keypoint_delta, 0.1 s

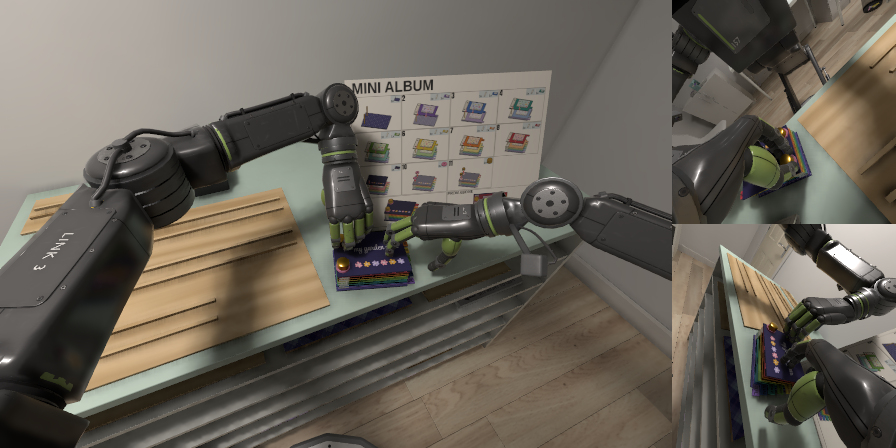R 138 421 328, -25 96 10, -93 -27 27, 67, tips 15 6 124, 23 88 125, 6 88 125, -10 40 66, -21 39 59. L 4 405 361, 2 100 -1, -18 1 98, 11, tips 20 -33 124, 21 -58 125, 3 -60 125, -13 -54 122, -27 -56 110. Base. Head 6 46. Camera 1270, 0 72 70, 100 0 0

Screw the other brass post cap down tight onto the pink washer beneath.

R498517502498496494523512487t500500500i500500500m500489503r500500500l500500500 L502501501502500487497501510t491490496i500504498m501504499r500500500l500500500 B500500500
